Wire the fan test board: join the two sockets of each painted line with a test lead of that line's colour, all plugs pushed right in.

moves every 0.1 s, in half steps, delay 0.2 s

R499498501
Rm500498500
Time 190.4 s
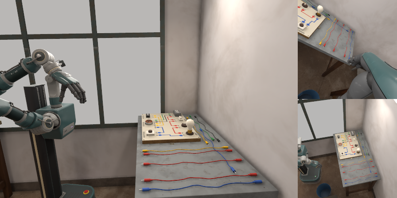C512 R410541447501600500599499486096t515488623i521606624m504606625r487607622l472604602e317536434

Ri498500500m500481499r500489501l500498501
R499500504i496500500m500456485r500458494l502476507
Ri495500500m502445462r502437467l506446496
Rm502460457r503450448l507440468
Ri498500500m502483470l505463455
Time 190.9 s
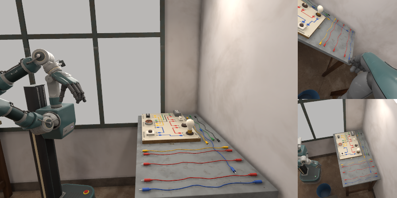C512 R410541447501600500599499486085t515488623i518605624m504571617r487576620l473588608e317536434

Rr501497480l501490465
Rm500499494l500500486
Rm500500495r500501495l500501494
R499496501
R499492501r500500498e500496497
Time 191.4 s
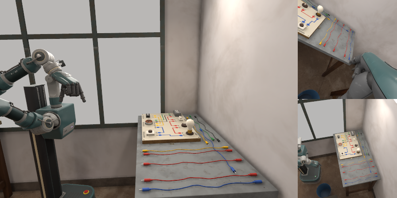C512 R410541447501600500599499486071t515488623i515605624m506543577r490539570l478538562e317536434

R500484503r500500499e500488497
R499476504e499478496
R499468504e499472496
R497462503e499466496
R499456501e500460497
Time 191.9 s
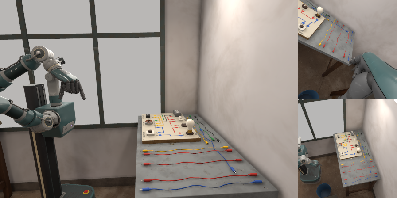C512 R410537447501600500599499486072t515488623i515606624m506543574r490540566l479539560e317533434

R499448501e500454500
R500442503e503452503
R499448504e501456501
R499456504e500460497
R499456501e500460497
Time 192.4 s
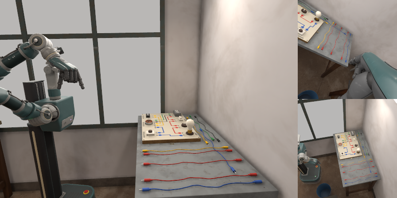C512 R410524447501600500599499486072t515488623i515606624m506543574r490540566l479539560e317521435

R499458501e499462496
R497458503e500462497
R497458503e499462496
R500456503e500460497
R500458503e500460497
